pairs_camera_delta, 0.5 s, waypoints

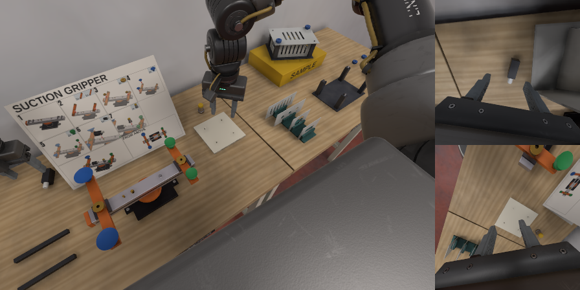R 17 -101 628, -1 56 83, -98 -18 11, 48. L -583 82 641, 1 56 83, 96 -24 15, 70. Base. Head -30 56. Camera 1522, 0 -56 -83

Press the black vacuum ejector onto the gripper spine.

R: position x=+96 y=-41 z=+4 rotation rx=+0.2 ry=-23.9 rz=-36.2 | L: position x=-2 y=+0 z=+20 rotation rx=+0.3 ry=-0.9 rz=-0.3 | base forward=+0 left=+0 turn_left=+0.0 | head pan=+0.1 tilt=+0.0
